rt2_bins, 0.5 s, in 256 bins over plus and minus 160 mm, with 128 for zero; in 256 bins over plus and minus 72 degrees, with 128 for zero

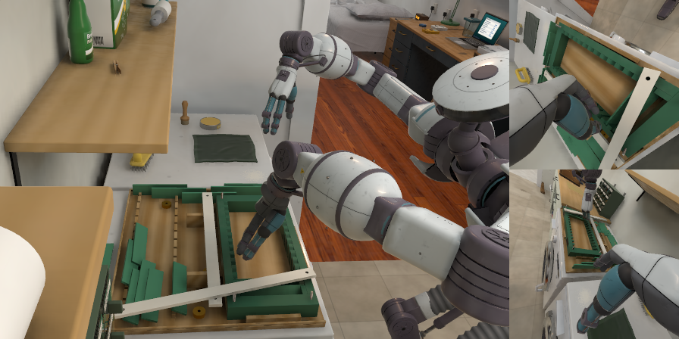R 562 -397 193, 0 0 -100, 58 82 0, 119, tips 21 -14 152, 34 130 154, 9 130 155. L 719 146 104, 51 41 -75, 7 86 51, 16, tips 21 -40 153, 30 -76 155, 6 -77 155. Base. Camera 873 1059 825, -14 -87 -48, -99 12 7

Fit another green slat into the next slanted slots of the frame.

0 128 128 128 128 128 128 0 128 128 128 128 128 128 128 128 128 144 117 127 121 128 142 221 128 128 128 128 128 128 128 128 128 128 128 128
